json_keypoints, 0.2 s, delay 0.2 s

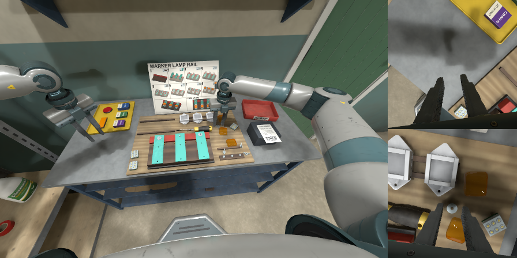R 629 -207 35, 0 0 -100, 0 -100 0, 37. L 517 368 148, 0 0 -100, 78 -62 0, 33. Base. Camera 133 -8 581, 65 -7 -76, -11 -99 0
{"right": {"points": [628.9, -206.4, 155.4, 628.7, -178.5, 35.3, 628.9, -235.2, 35.5]}, "left": {"points": [517.3, 368.0, 268.0, 537.9, 351.6, 147.9, 496.4, 384.4, 148.0]}, "base": [0.0, 0.0, 0.000]}

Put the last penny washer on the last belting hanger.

{"right": {"points": [629.1, -205.8, 144.5, 628.8, -177.7, 24.4, 629.0, -234.4, 24.6]}, "left": {"points": [517.4, 367.8, 268.0, 538.0, 351.3, 147.9, 496.4, 384.2, 148.0]}}
